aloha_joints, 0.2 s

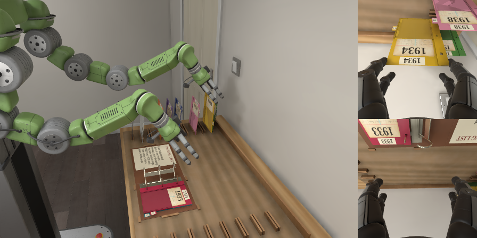R joints -1 -25 75 63 29 -92 -65, 606 -182 167, 58 3 -81, -6 100 0, 126, tips 18 -79 144, 18 79 144, -18 79 144, -18 -79 144. L joints -10 50 11 56 141 99 72, 801 107 258, 58 5 -81, -6 100 2, 122, tips 18 69 147, 18 -68 146, -18 -59 148, -18 60 148. Torso joints 792. Base. Camera 427 -989 719, 16 87 -46, 98 -19 -1
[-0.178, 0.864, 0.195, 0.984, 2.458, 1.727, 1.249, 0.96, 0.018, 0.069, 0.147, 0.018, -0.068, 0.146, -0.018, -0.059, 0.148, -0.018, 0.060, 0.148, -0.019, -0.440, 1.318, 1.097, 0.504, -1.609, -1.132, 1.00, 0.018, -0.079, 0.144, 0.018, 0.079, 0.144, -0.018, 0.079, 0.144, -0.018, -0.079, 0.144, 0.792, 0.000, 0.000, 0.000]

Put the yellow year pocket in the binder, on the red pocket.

[-0.258, 0.857, 0.223, 1.003, 2.382, 1.778, 1.286, 0.84, 0.018, 0.064, 0.148, 0.018, -0.061, 0.147, -0.018, -0.059, 0.148, -0.018, 0.060, 0.148, -0.084, -0.480, 1.240, 1.200, 0.374, -1.370, -1.158, 1.00, 0.018, -0.079, 0.144, 0.018, 0.080, 0.144, -0.018, 0.080, 0.144, -0.018, -0.079, 0.144, 0.791, 0.000, 0.000, 0.000]
